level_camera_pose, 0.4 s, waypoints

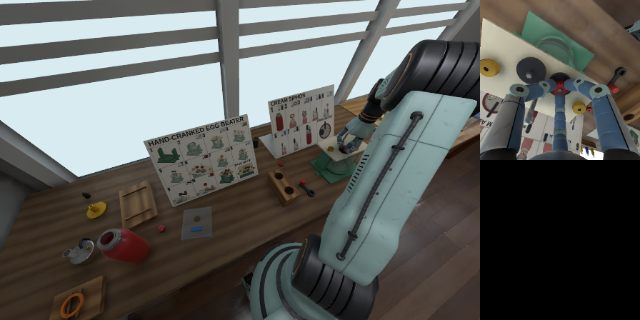R 474 508 504, 0 100 0, -91 0 -41, 16, tips 0 -16 146, 14 8 145, -13 8 146. Base. Head -25 50. Camera 666, 0 76 64, 100 0 0
R618627376500600500409500459016t500500500i500500500m500500500 B500500500 E500500

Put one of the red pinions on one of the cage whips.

R618627376500600500409500459014t500499500i501500500m499500500 E501500
